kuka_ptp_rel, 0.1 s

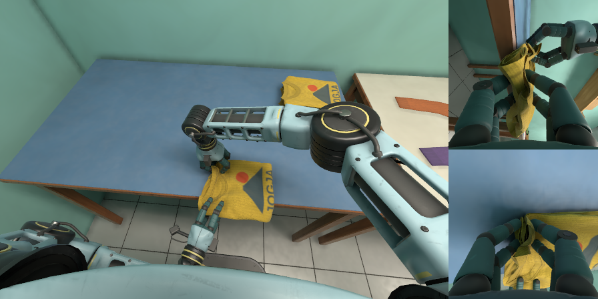R joints 81 -9 -109 65 -94 80 -14, 433 63 20, 0 -18 -98, 0 -98 18, 11, tips 19 -10 132, 19 17 132, -19 21 132, -19 -11 132. L joints 17 38 -105 109 -80 -82 -69, 302 53 9, 96 -27 -9, 9 -2 100, 1, tips 19 6 131, 19 -12 132, -19 -11 131, -19 10 131. Torso joints 702. Base. Head 6 56. Camera 121 8 590, 56 5 -83, 10 -100 0

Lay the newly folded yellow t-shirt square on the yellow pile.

R: PTP_REL {A1 -0.02, A2 0.05, A3 -0.03, A4 0.07, A5 -0.02, A6 -0.03, A7 0.03}
R: GRIP(0.0)
R: SET_index({index_x 0.0, index_y -1.6, index_z 0.3})
R: SET_middle({middle_x 0.0, middle_y -2.0, middle_z -0.7})
R: SET_ring({ring_x 0.0, ring_y 1.3, ring_z 0.1})
L: GRIP(0.0)
